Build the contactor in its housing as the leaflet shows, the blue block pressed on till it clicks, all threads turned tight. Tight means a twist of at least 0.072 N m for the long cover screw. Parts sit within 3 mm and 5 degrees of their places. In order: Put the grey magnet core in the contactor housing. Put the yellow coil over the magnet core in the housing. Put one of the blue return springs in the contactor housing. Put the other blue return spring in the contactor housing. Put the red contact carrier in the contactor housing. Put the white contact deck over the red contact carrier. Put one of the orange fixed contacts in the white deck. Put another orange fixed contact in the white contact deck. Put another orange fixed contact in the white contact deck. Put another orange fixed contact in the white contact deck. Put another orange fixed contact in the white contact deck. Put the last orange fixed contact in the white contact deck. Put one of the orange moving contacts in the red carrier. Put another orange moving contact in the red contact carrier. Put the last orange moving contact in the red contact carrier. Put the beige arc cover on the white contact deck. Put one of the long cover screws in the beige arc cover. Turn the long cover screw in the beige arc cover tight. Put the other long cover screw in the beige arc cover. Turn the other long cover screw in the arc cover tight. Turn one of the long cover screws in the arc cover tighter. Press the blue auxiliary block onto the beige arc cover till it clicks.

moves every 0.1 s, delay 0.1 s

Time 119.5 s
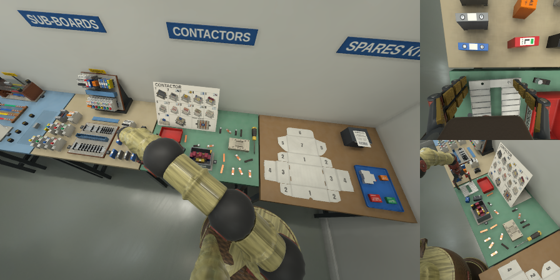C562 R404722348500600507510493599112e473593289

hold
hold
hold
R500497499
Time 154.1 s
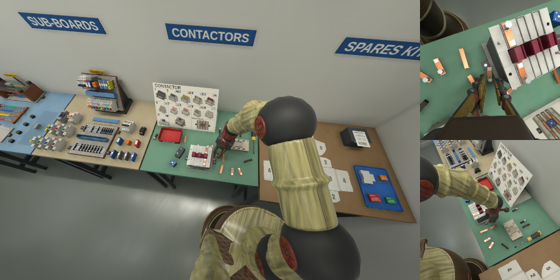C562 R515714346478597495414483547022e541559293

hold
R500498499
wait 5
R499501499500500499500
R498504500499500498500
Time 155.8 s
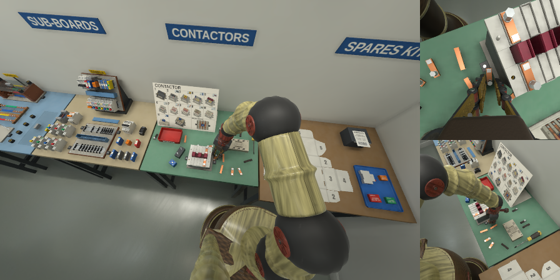C562 R514722347481598492413488549022e538565298

hold
hold
hold
R500499499
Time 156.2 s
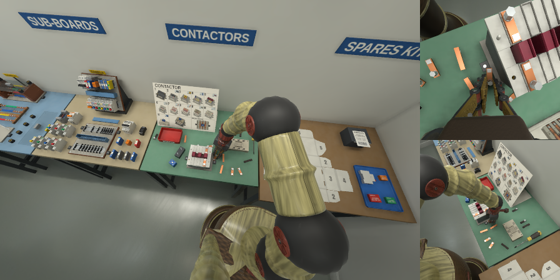C562 R514722347482598492414488549011e538565298

hold
R500498499500500500497
R500492499
R500483499
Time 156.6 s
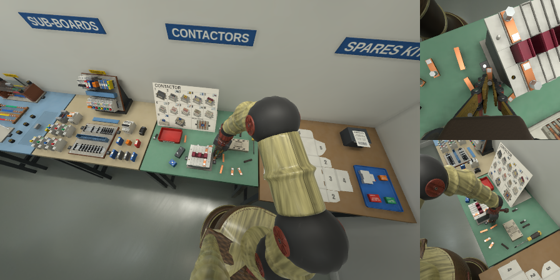C562 R514722347482598492414488549010e538565298

R500467499
R500456498501499500500
R496449500501498499500
R490450501501496498500
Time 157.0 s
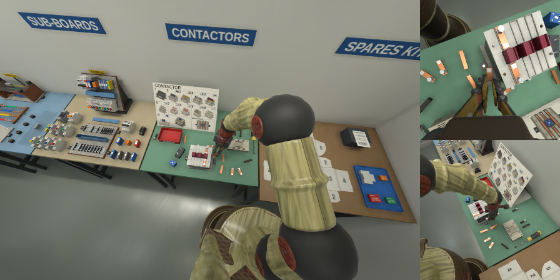C562 R513708347482598493413487548010e539557292

R475460505504490494500
R462472509506484491500
R453484510508480490500
R454492510508481490500
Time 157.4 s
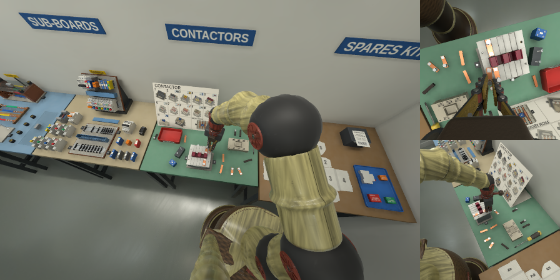C562 R502694350491600497406493533009e533549284

R466502506507486493500
R479509503505491496500
R492512500
R497510500
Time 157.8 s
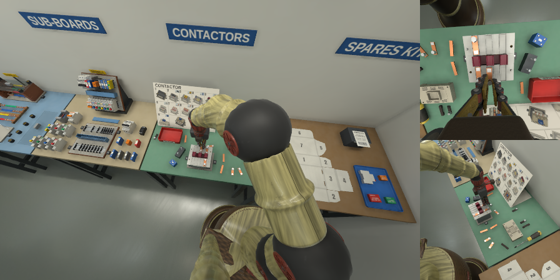C562 R490696352501600505401500516009e524551284

hold
R501501498
hold
R501498498501499500500
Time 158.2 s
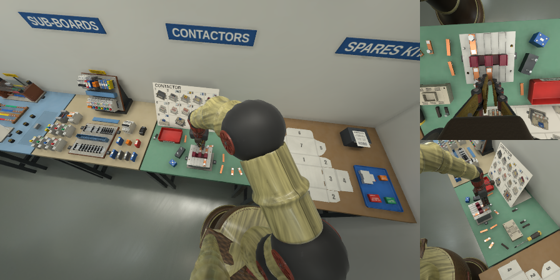C562 R490699352501600505401500515009e522553285

hold
hold
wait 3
R501499499
R501501500499499500500
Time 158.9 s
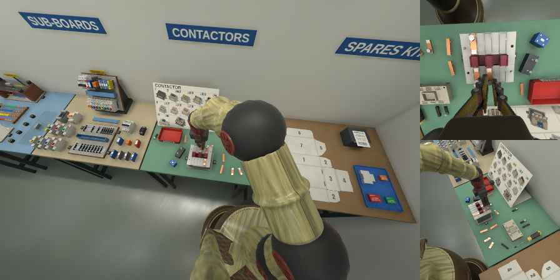C562 R490699352501600505401500515009e522553285

R501503500
R500505500
R500504499
R500502498
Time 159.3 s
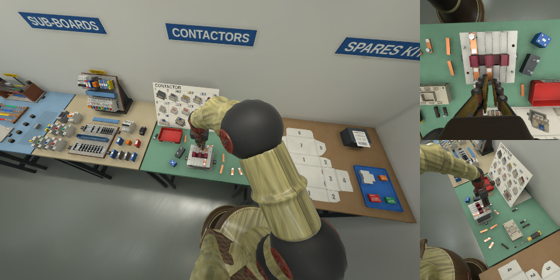C562 R490701353501600504401500514009e522554286

hold
hold
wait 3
R501499499500500500508
hold
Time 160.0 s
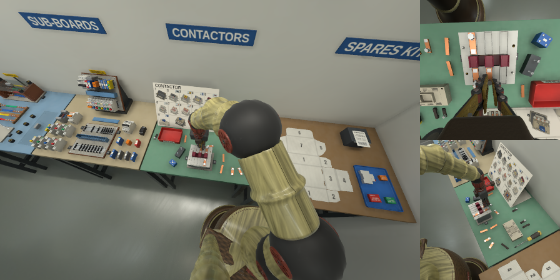C562 R490701353501600504401500514009e522555287

hold
hold
hold
hold
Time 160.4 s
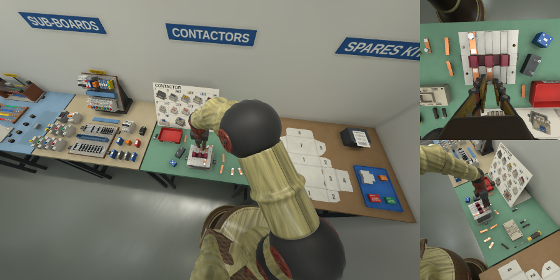C562 R490702353501600504401500514018e522555287

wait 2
R500490499
R503483497
R514480491
R529484482500500500507
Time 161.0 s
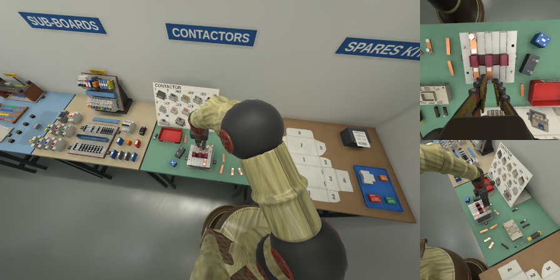C562 R490700353501600504401500514018e523553285

R541492475499500500500
R546499472
R548509470498500500500
R547515471
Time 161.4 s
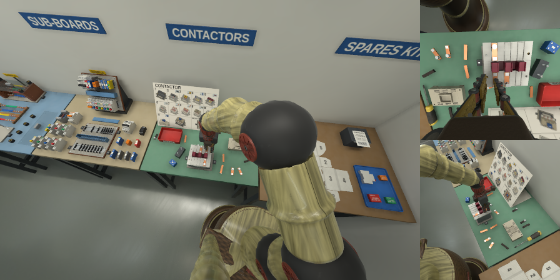C562 R504696345500600504401500514018e530547279

R546519472
R545521472499501500500
R544520472
R543520473499500499500
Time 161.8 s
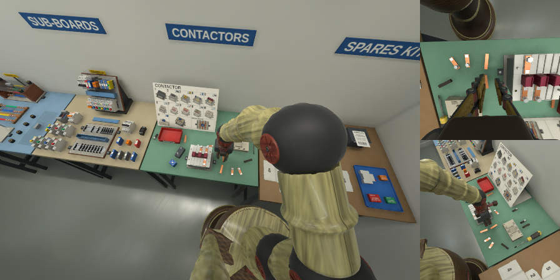C562 R522703334499600502401499514025e538546277

R536519478499500499500
R527519483
R515516490
R506512495
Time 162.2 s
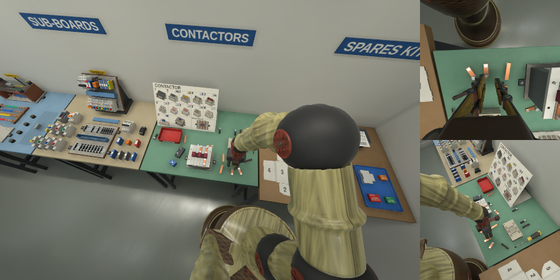C562 R536712325499600501401499514025e544549279

hold
R500501498
hold
hold
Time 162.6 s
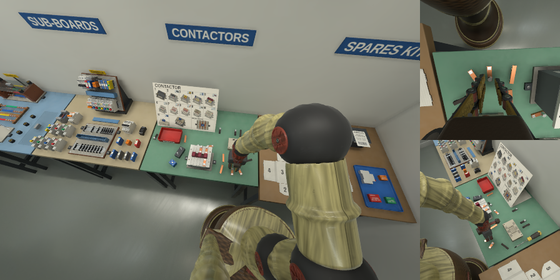C562 R538715324500600501401500514024e544551281

hold
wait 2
R500503499
R501507499
R501512499
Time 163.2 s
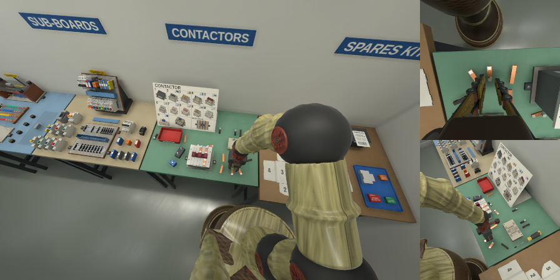C562 R538716324500600501401500514025e544551281

R500513500
R500512499
R500508498500500500484
hold
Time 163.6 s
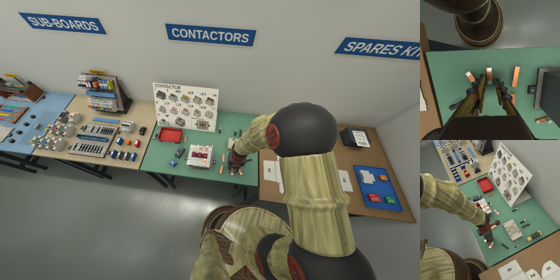C562 R538721324500600501401500514025e544555285

hold
R501498499
hold
hold
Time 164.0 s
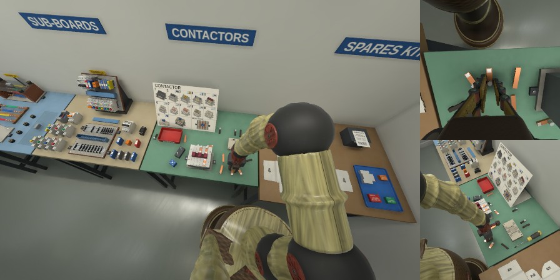C562 R538722324500600501401500514017e544556286

hold
hold
R500497499
R499491499500501500500
R498483499500504500500
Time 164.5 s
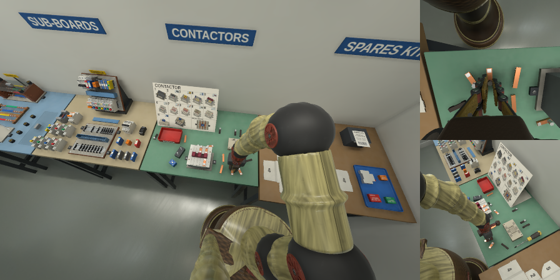C562 R538722324500600501401500514011e544556286

R492476499500515500500
R485474499500526500500
R479476501500535500500
R478479500500538500500
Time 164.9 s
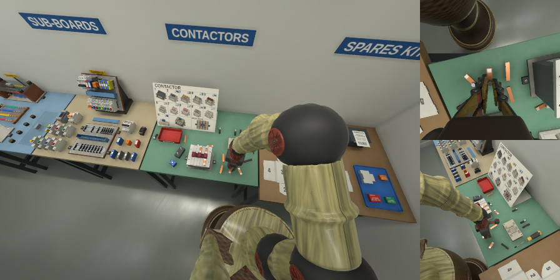C562 R534713325500600501408500538011e542551281

R478481500500540500500
R478480500500540500500
R478480500499540500500
R477480500500540500500
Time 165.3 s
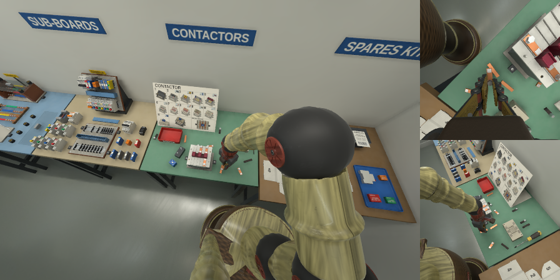C562 R525706325501600501441500581011e539546275

R477481500500540501500
R477482499500540501500
R478482500500540501500
R478482500500540500500
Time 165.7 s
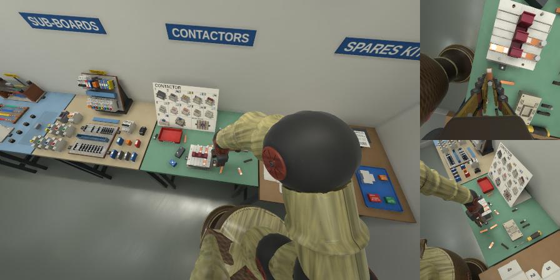C562 R515699325500600500493500600011e536543271

R477486500500540500500
R477490500500540501500
R477494500500540501500
R478496500500540501500
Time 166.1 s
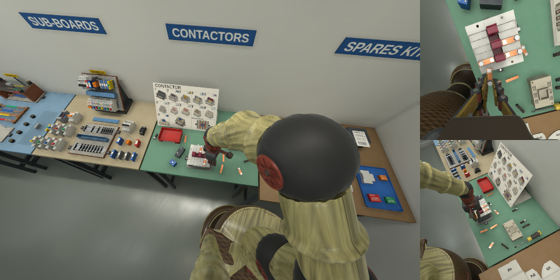C562 R506694326500600501546499589011e533541268

R478497500500541500500
R478497500500541501500
R477497499500540501500
R478497499500539501500
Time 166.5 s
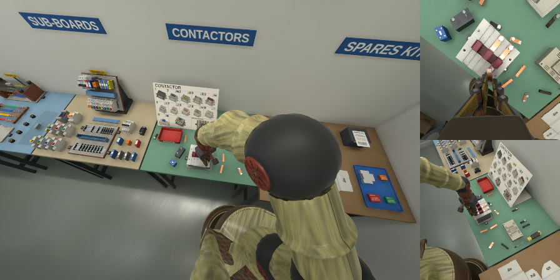C562 R498694326500600500583500556011e529542269

R478497500500539500500
R479498500500538500500
R483504500500531500500
R488511499501522501500
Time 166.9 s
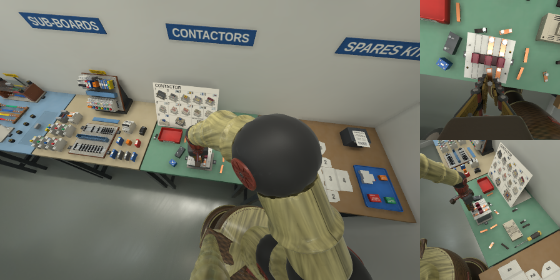C562 R488693326500600500600500500011e525543270

R494513498501512501500
R498511498
R500505499
R501501499500500500500
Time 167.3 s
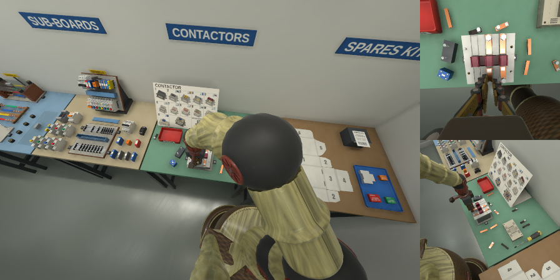C562 R486699326500600501599500485011e522546272

hold
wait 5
R500499499
R500500499
R500503499
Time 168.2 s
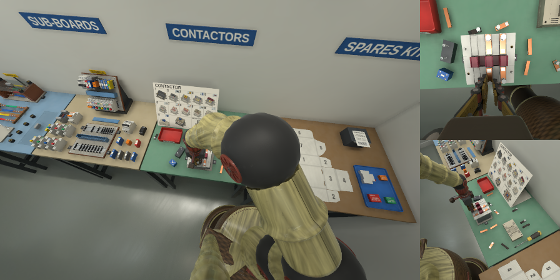C562 R486699327500600501599500485011e521547273

R501504498
R501504498
R501502498
hold
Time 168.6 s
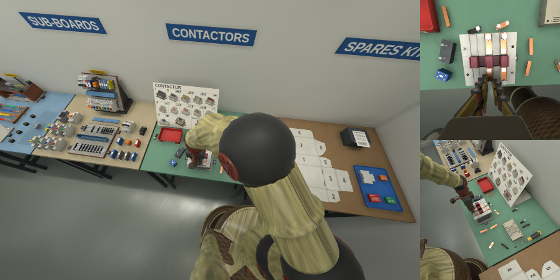C562 R486701326500600500599500485011e521548274

hold
R500499499
hold
hold
R500498499500500500507
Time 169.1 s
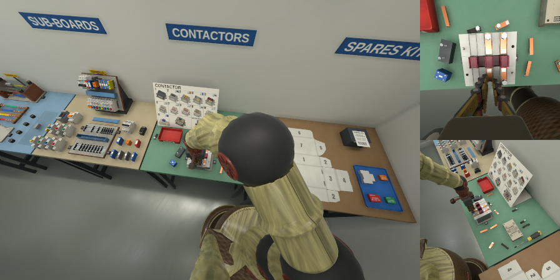C562 R486702327500600500599500485011e520548274

hold
hold
hold
hold
hold
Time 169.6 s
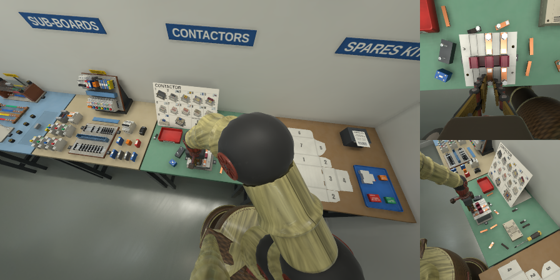C562 R486702327500600500599500485015e520548274

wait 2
R502490499
R505483499
R520482498501496501500
R538489497500491500506
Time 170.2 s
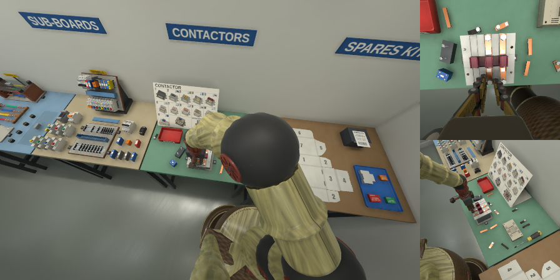C562 R486700326500600500599500485018e522546272

R553497497500488500500
R558504498500487500500
R559510497500486499500
R558514497500486499500
